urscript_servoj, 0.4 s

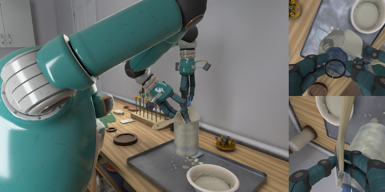R joints 131 32 -98 124 71 -90 -5, 434 -16 233, 67 -19 -71, -36 76 -54, 1, tips 0 -7 145, 12 12 147, -12 11 146. L joints 113 45 -72 91 -76 96 -56, 470 44 279, 0 0 -100, -62 -78 0, 25, tips 0 21 145, 12 -21 146, -12 -23 147. Torso joints 457. Base. Camera 160 -648 447, 21 96 -21, 98 -22 -3
servoj([2.2851, 0.5658, -1.7181, 2.1567, 1.2422, -1.5632, -0.0901]) # right
rq_move(253) # right
set_thumb([0.000, -0.007, 0.145]) # right
set_index([0.012, 0.012, 0.147]) # right
set_middle([-0.012, 0.011, 0.146]) # right
servoj([1.9665, 0.7797, -1.2485, 1.5955, -1.3234, 1.6785, -0.9775]) # left
rq_move(204) # left
set_thumb([0.000, 0.021, 0.145]) # left
set_index([0.012, -0.021, 0.146]) # left
set_middle([-0.012, -0.023, 0.147]) # left
set_torso([0.457])
set_base([0.000, 0.000, 0.0000])

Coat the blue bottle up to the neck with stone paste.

servoj([2.2708, 0.4764, -1.6894, 2.0473, 1.3463, -1.5987, -0.0569]) # right
rq_move(255) # right
set_thumb([0.000, 0.021, 0.127]) # right
set_index([0.012, -0.013, 0.134]) # right
set_middle([-0.012, -0.012, 0.134]) # right
servoj([1.9902, 0.7877, -1.2980, 1.5958, -1.2939, 1.6402, -0.4002]) # left
rq_move(234) # left
set_thumb([0.000, -0.009, 0.131]) # left
set_index([0.012, 0.002, 0.136]) # left
set_middle([-0.012, 0.004, 0.135]) # left
set_torso([0.459])
set_base([0.000, 0.000, 0.0001])
